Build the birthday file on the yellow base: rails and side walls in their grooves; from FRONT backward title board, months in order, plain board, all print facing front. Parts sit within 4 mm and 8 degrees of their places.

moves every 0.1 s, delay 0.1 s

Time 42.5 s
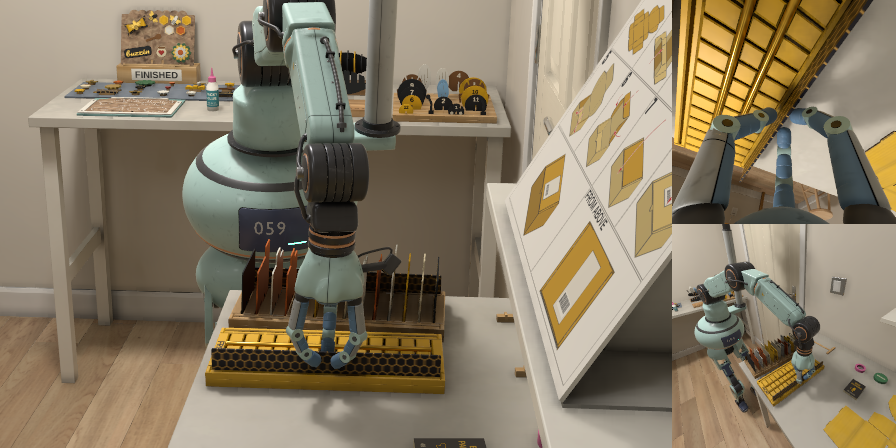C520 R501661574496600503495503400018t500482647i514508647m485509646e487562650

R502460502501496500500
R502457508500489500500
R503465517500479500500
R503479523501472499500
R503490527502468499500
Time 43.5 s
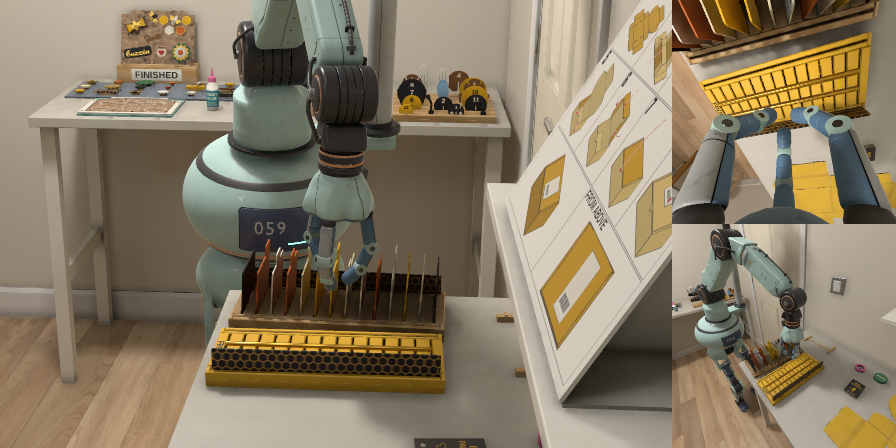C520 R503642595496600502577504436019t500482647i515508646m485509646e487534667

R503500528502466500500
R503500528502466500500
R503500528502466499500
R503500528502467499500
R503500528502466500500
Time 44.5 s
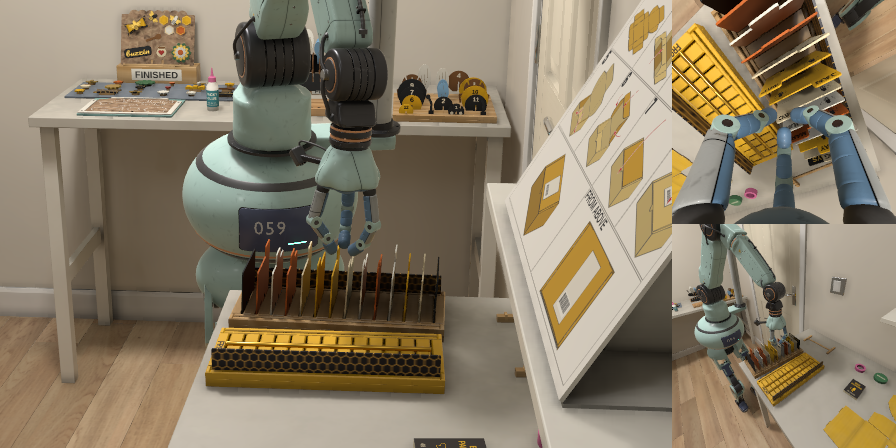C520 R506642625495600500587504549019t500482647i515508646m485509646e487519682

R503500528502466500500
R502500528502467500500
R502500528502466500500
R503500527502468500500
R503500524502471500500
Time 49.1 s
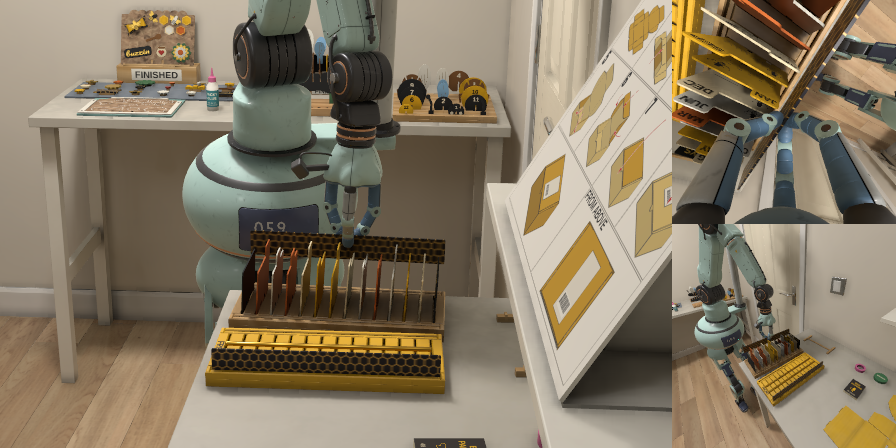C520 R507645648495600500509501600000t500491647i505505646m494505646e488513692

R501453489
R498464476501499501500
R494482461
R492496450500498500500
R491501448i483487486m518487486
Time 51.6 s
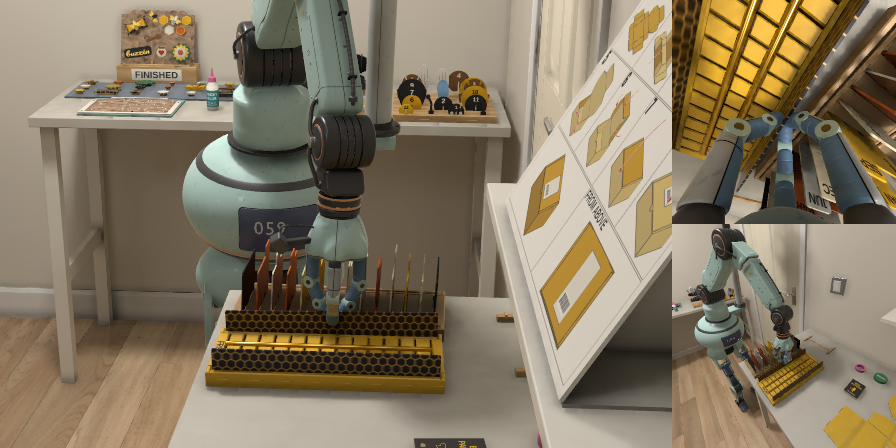C520 R502663606495600497504503600000t500491647i505505646m494505645e489536666

hold
hold
Rt500513493i486490490m514491491
Rt500505498i495497497m505497497
Rt500499500i501500500m499500500
Rt500497500i502501500m497501500
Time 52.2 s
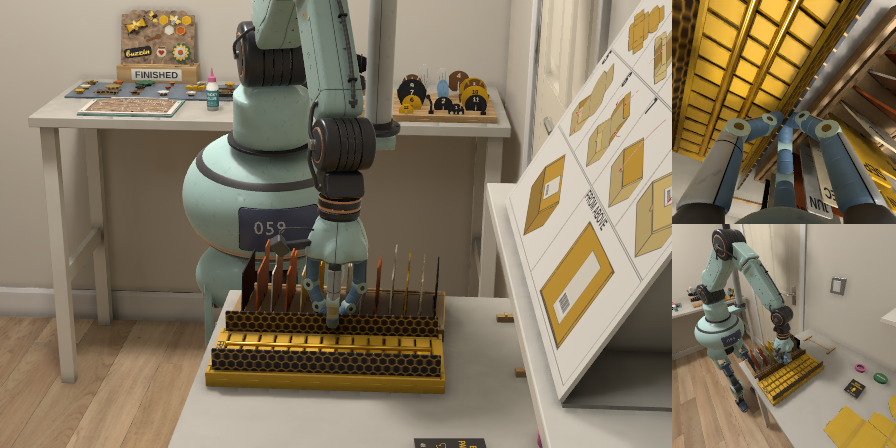C520 R502663606495600497504503600002t500490647i506506647m494506646e489536665

Rt500495500i504502500m496502500
Rt500495499i505502500m495502500
Ri505502500
Rt500499500i503501500
R500498500i502500500m498500501
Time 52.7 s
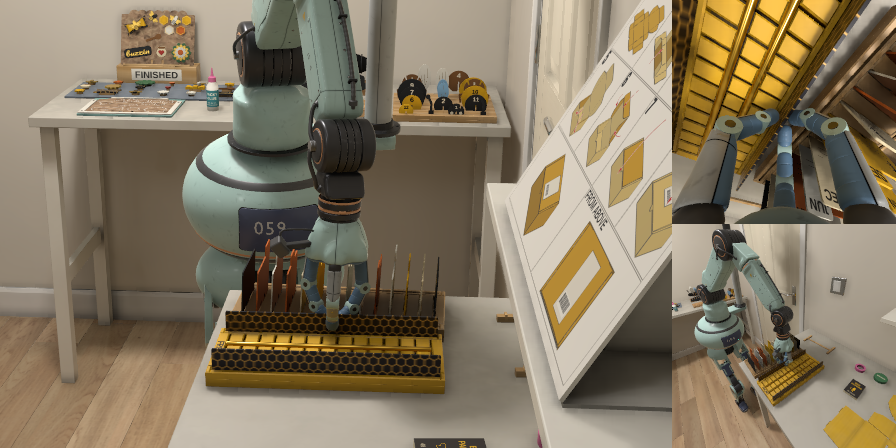C520 R502664606495600497504503600013t500484646i511508646m489508646e489536665

R500491500
R501482501
R503470502500502500500
R506460504500505500500
R513461509500512500500
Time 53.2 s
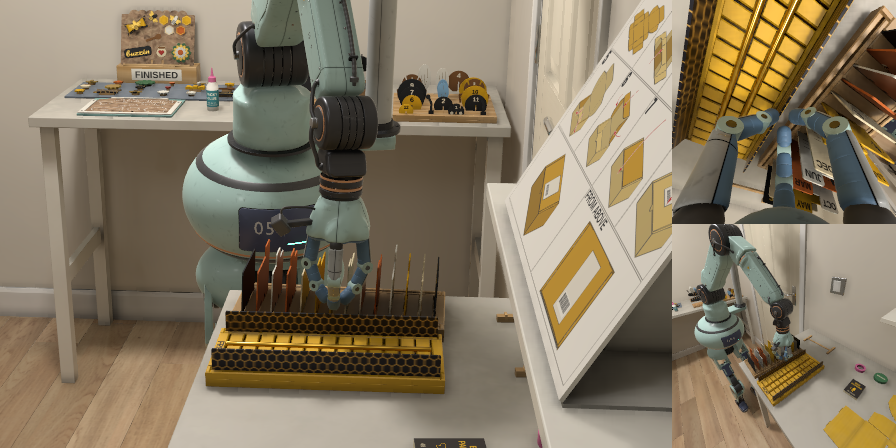C520 R503653607495600497506503600014t500485647i513508647m487508647e488532669

R521468513500521500500
R525482516499527499500
R527494517499530499500
R528500518500532499500
R528501518500532500500
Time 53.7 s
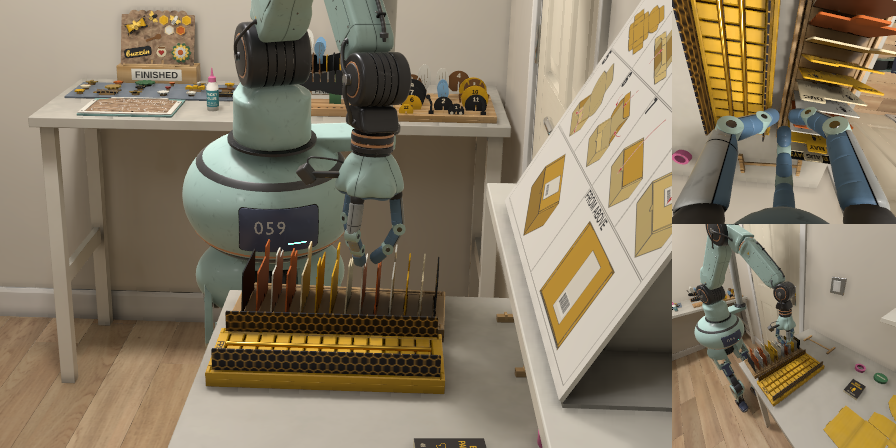C520 R516642616495600498554504584014t500485647i513508647m487508647e493523679

R527500518499531500500
R528499518499532499500
R527500518499531499500
R527500518499532499500
R527500518499531499500
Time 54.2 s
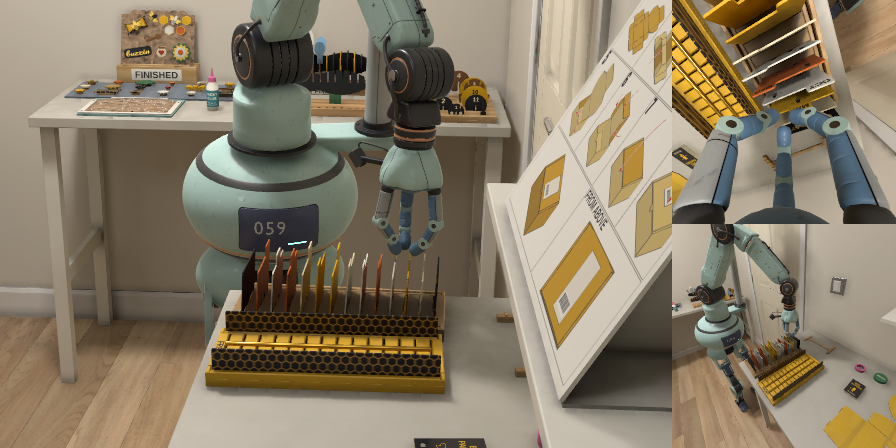C520 R530642625495600499589505545014t500485647i513508647m487508647e498522682

R527500517500530500500
R524500516500528500500
R520500513500524500500
R513502509500516499500
R508504505500509499500
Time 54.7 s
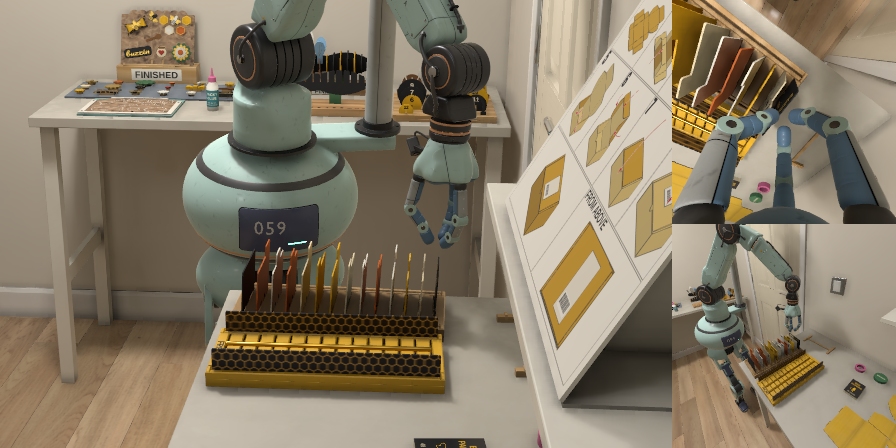C520 R542642634495600500600505497014t500485647i513508647m487508647e503522685

R503502502500504500500
hold
R500500500
hold
R500501500
R500508500
R500515500
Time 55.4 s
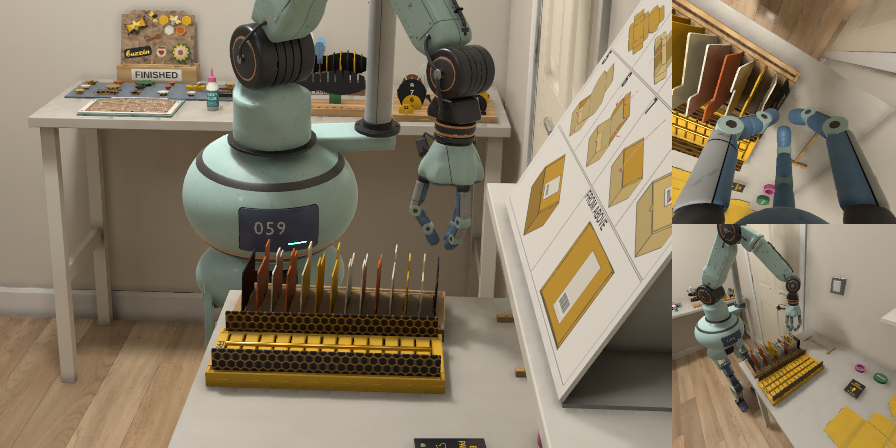C520 R544643635495600500600505491014t500485647i513508647m487508647e505523685

R500518500499500499500
R499518500
R499515500
R499512500
R499507500
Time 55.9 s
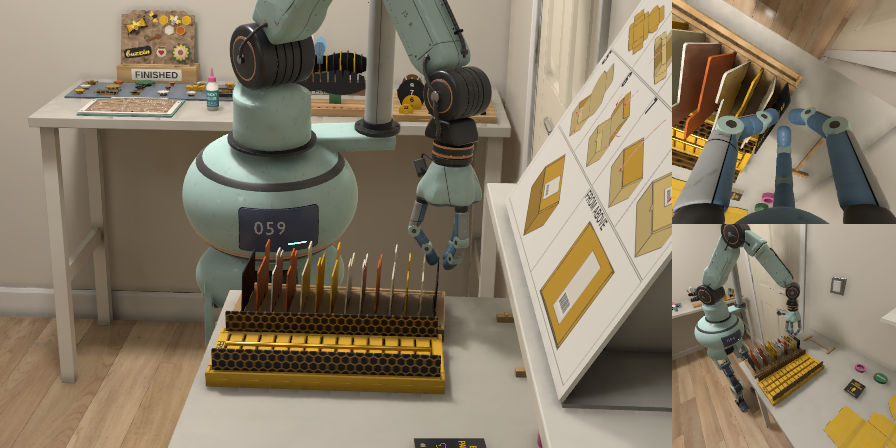C520 R543652635496600500600504491014t500485647i513508647m487508647e507526682

hold
hold
hold
Rt500506500i496497500m505497500
hold
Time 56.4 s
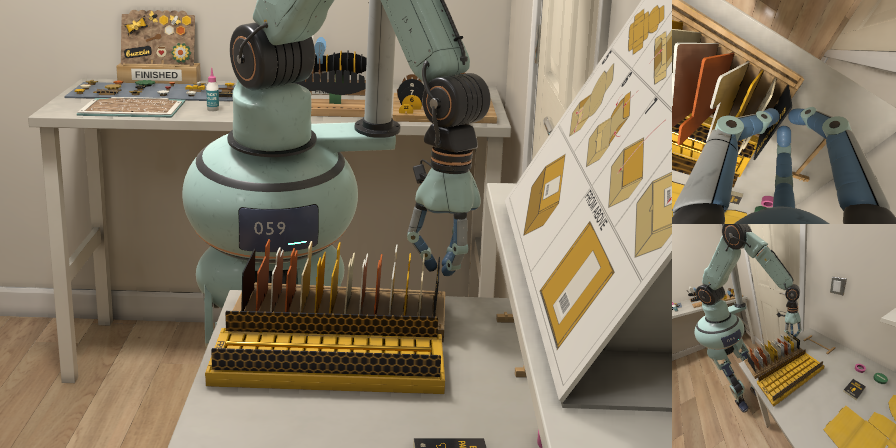C520 R543654635496600500600504491014t500485647i513507647m487508647e507527681

Rt500506500i496497500m505497500
Rt500501500i495497500m505497500
Rm501499499
Ri494497499
Rt500509496i493496495m508495495
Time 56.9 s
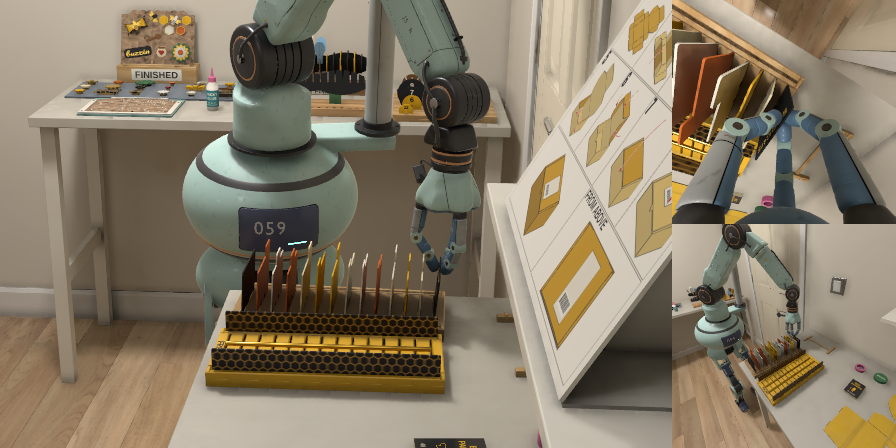C520 R543653635496600500600504491004t500489648i508505648m492505647e507527681

Rt500515492i486492489m516491490
Rt500519489i481488484m521487485
Ri481488486m520488486
R501494501
R501486501
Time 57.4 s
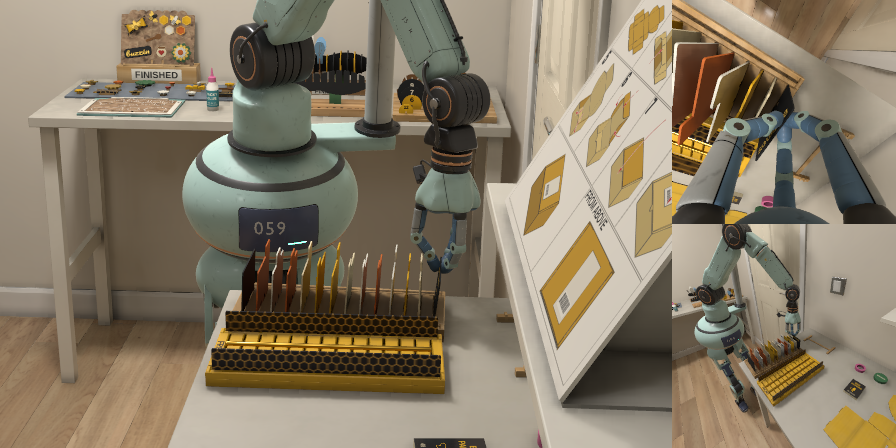C520 R543653635496600500600504491000t500491646i506504646m495504646e507527681

R501474500i482489486
R502461499
R499452498
R494449497
R483453492
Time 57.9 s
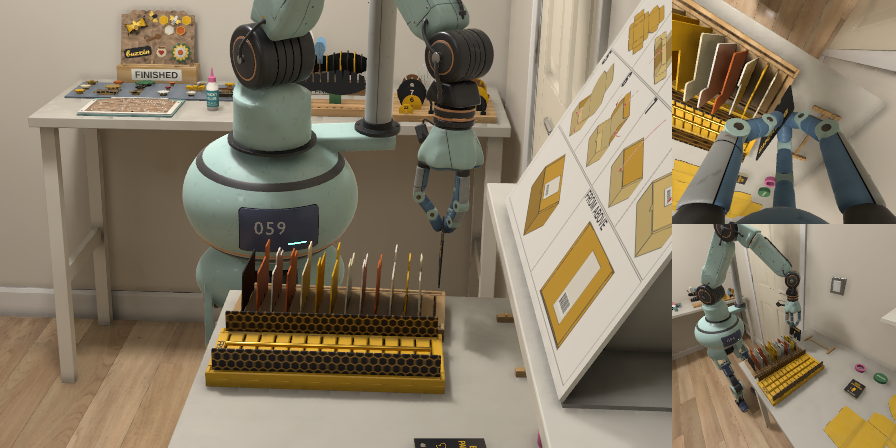C520 R543631634496600499600504491000t500491646i506504646m495504646e500518690

R469466486
R457479480501499499500
R453491478
R451497478500499500500
R449500478
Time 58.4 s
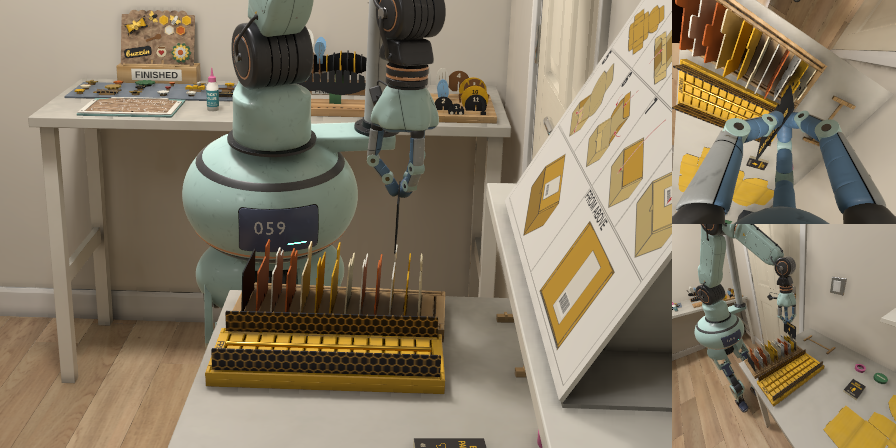C520 R521621623498600500600502493000t500491646i506504646m495504646e489513691

R450501479500499500500
R451500479500499499500
R451500478
R450500478499499500500
R450500478499499500500
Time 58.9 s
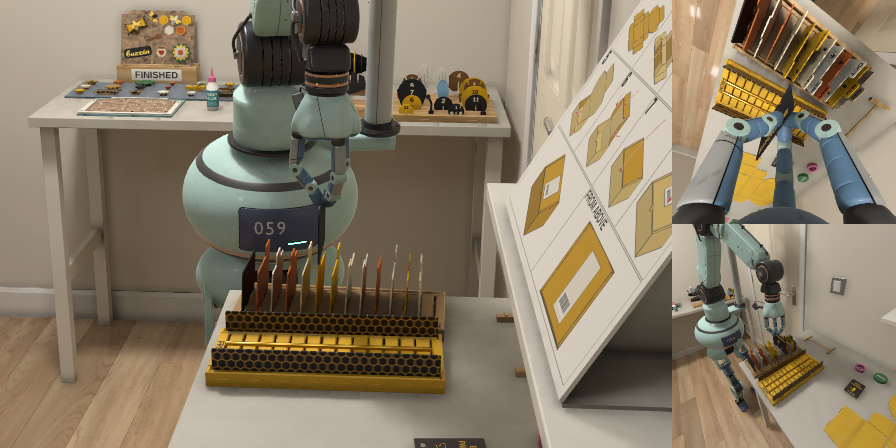C520 R496621612499600500600501494000t500491646i506504646m495504646e482515687

R450501478
R452506478500499500500
R454516480
R462528483
R476540488499500500500
